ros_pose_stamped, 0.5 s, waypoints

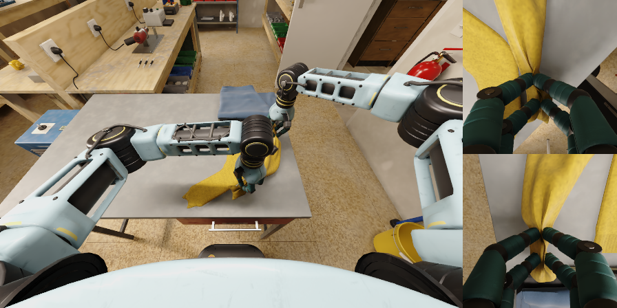R 560 -180 205, 0 0 -100, 0 100 0, 0, tips 18 -6 132, 19 9 132, -19 11 132, -19 -6 132. L 336 -54 206, 0 0 -100, -82 -58 0, 0, tips 19 -1 130, 19 -12 133, -19 -7 133, -19 9 132. Base. Head 0 55. Camera 127 -2 665, 57 0 -82, 0 -100 0
right_pose: {position: {x: 0.5600, y: -0.1799, z: 0.2050}, orientation: {x: 0.000, y: -1.000, z: 0.001, w: 0.001}}
right_gripper: {position: 0.0000}
right_thumb: {thumb_x: 0.0182, thumb_y: -0.0062, thumb_z: 0.1317}
right_index: {index_x: 0.0186, index_y: 0.0095, index_z: 0.1316}
right_middle: {middle_x: -0.0186, middle_y: 0.0110, middle_z: 0.1322}
right_ring: {ring_x: -0.0186, ring_y: -0.0059, ring_z: 0.1323}
left_pose: {position: {x: 0.3361, y: -0.0539, z: 0.2062}, orientation: {x: 0.887, y: -0.461, z: 0.001, w: 0.001}}
left_gripper: {position: 0.0000}
left_thumb: {thumb_x: 0.0190, thumb_y: -0.0010, thumb_z: 0.1296}
left_index: {index_x: 0.0186, index_y: -0.0123, index_z: 0.1329}
left_middle: {middle_x: -0.0186, middle_y: -0.0067, middle_z: 0.1328}
left_ring: {ring_x: -0.0186, ring_y: 0.0089, ring_z: 0.1324}
base: {forward: 0.0000, left: 0.0000, turn_left: 0.000}
head: {pan: -0.001, tilt: 0.959}

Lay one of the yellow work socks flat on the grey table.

right_pose: {position: {x: 0.5498, y: -0.0759, z: 0.2022}, orientation: {x: 0.000, y: -1.000, z: 0.001, w: 0.001}}
right_gripper: {position: 0.0004}
right_thumb: {thumb_x: 0.0183, thumb_y: 0.0244, thumb_z: 0.1108}
right_index: {index_x: 0.0186, index_y: -0.0324, index_z: 0.0989}
right_middle: {middle_x: -0.0186, middle_y: -0.0312, middle_z: 0.0989}
right_ring: {ring_x: -0.0186, ring_y: 0.0355, ring_z: 0.0968}
left_pose: {position: {x: 0.3261, y: 0.0505, z: 0.2026}, orientation: {x: 0.888, y: -0.461, z: -0.001, w: 0.000}}
left_thumb: {thumb_x: 0.0186, thumb_y: -0.0270, thumb_z: 0.1108}
left_index: {index_x: 0.0186, index_y: 0.0323, index_z: 0.0983}
left_middle: {middle_x: -0.0186, middle_y: 0.0359, middle_z: 0.0961}
left_ring: {ring_x: -0.0186, ring_y: -0.0330, ring_z: 0.0985}
base: {forward: 0.0002, left: 0.0001, turn_left: 0.000}
